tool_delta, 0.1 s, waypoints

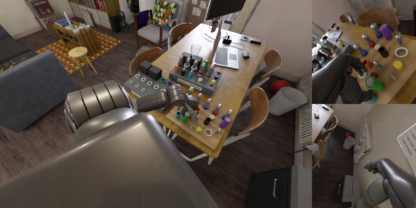R 597 116 33, 0 100 0, 85 0 53, 96, tips 15 -12 123, 21 106 124, 4 106 125, -13 107 122, -28 104 102. L 175 587 364, 0 100 0, -85 0 -53, 46, tips 15 -16 124, 24 -77 125, 6 -77 125, -10 -40 66, -21 -39 59. Base. Head 58 54. Camera 1451, 0 81 58, 100 0 0

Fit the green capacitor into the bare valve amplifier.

R500500500500500500500 L500500512499501500501t500501500i500500500m500500500r499500500l500500500 B500500500 E498499
